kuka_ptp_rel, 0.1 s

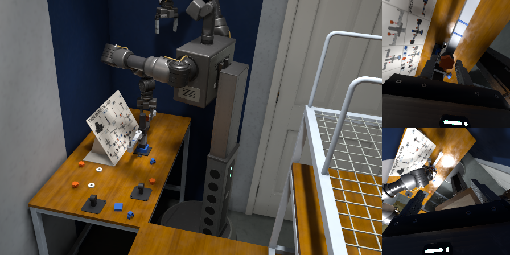R joints 159 15 -105 112 -62 63 -141, 330 -80 1481, 0 0 -100, -40 -92 0, 110. L joints 92 1 -123 119 -60 -13 -42, 359 63 994, 0 0 -100, -91 -43 0, 44. Torso joints 914. Base. Camera -619 1626 2013, 35 -79 -50, -89 -44 7

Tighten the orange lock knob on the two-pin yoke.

L: PTP_REL {A1 -0.73, A2 0.41, A3 0.80, A4 -0.19, A5 -0.95, A6 -0.23, A7 10.54}
